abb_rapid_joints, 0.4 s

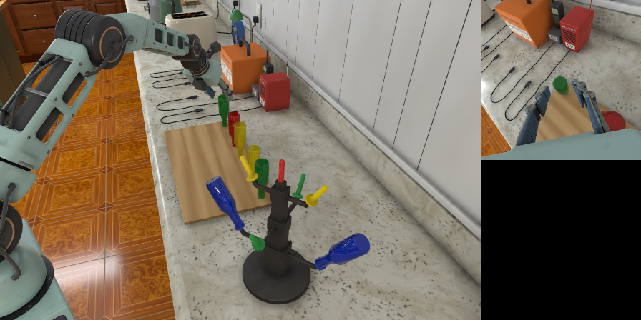R joints -22 53 9 63 -14 25 9, 762 365 147, 58 29 -77, 45 -89 0, 55. Torso joints 419. Base. Camera 101 -559 680, 51 64 -58, 77 -64 -2
MoveAbsJ [-21.9,53.3,8.7,62.8,-14.0,24.6,8.6], vmax, fine, tool0;
g_MoveTo 55.2;
Set_torso [418.8];
Set_base [0.0,0.0,0.0];

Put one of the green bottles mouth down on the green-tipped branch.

MoveAbsJ [-22.4,59.4,8.8,55.4,-14.0,25.7,8.0], vmax, fine, tool0;
